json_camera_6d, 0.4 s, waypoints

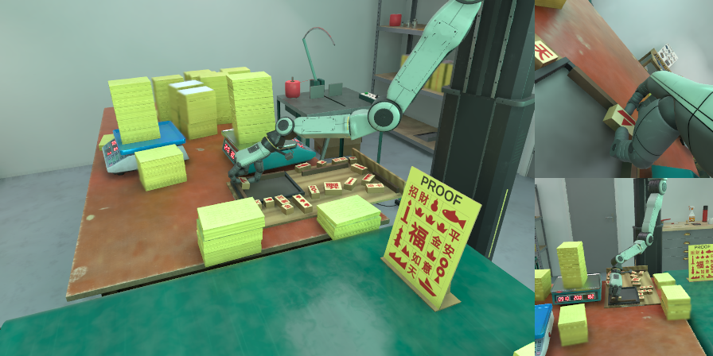R -90 19 1398, -23 82 53, -93 -2 -37, 12, tips 23 34 128, 24 78 130, 8 54 76, -13 52 68. Base. Camera 1439, -4 -90 -44
{"arm": {"position": [-0.090, 0.019, 1.398], "rotation": [0.293, 0.577, -0.762, -0.928, -0.019, -0.372], "gripper": 0.012, "thumb": [0.023, 0.034, 0.128], "index": [0.024, 0.078, 0.130], "middle": [0.008, 0.054, 0.076], "ring": [-0.013, 0.052, 0.068]}, "base": [0.000, 0.000, 0.000]}

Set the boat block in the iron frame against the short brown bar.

{"arm": {"position": [-0.090, 0.020, 1.398], "rotation": [0.293, 0.577, -0.762, -0.929, -0.018, -0.371], "gripper": 0.015, "thumb": [0.023, 0.032, 0.129], "index": [0.024, 0.080, 0.130], "middle": [0.008, 0.053, 0.076], "ring": [-0.013, 0.052, 0.068]}, "base": [0.000, 0.000, 0.000]}
